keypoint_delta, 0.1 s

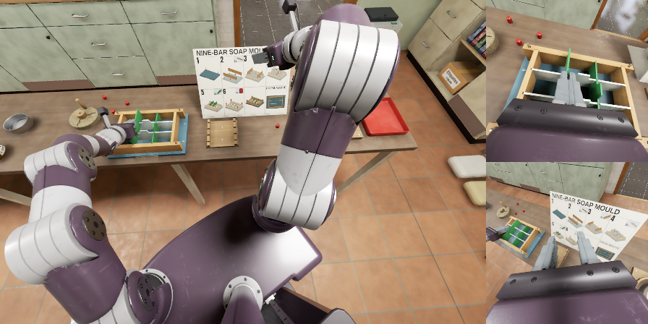R 59 379 569, -51 57 64, 78 0 62, 40. L -472 664 536, -5 55 84, 100 0 7, 3. Base. Camera 770, 0 88 47, 100 0 0

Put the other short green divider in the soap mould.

R500500500 L500506500495500500504500501 B500500500
